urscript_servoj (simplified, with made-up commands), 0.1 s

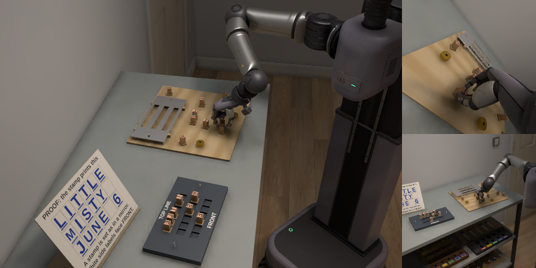R joints 91 71 69 133 -134 -97 126, 394 -254 37, 0 0 -100, 50 -87 0, 10, tips 12 23 104, 13 56 105, 5 37 62, -8 34 55. Torso joints 791. Base. Camera 1236 639 935, -51 -61 -61, -77 64 0
servoj([1.5914, 1.2419, 1.1974, 2.3254, -2.3395, -1.6903, 2.2049])
rq_move(222)
set_thumb([0.012, 0.023, 0.104])
set_index([0.013, 0.056, 0.105])
set_middle([0.005, 0.037, 0.062])
set_ring([-0.008, 0.034, 0.055])
set_torso([0.791])
set_base([0.000, 0.000, 0.0000])

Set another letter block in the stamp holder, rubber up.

servoj([1.5900, 1.2390, 1.1965, 2.3241, -2.3406, -1.6900, 2.2076])
rq_move(232)
set_thumb([0.012, 0.026, 0.104])
set_index([0.013, 0.053, 0.105])
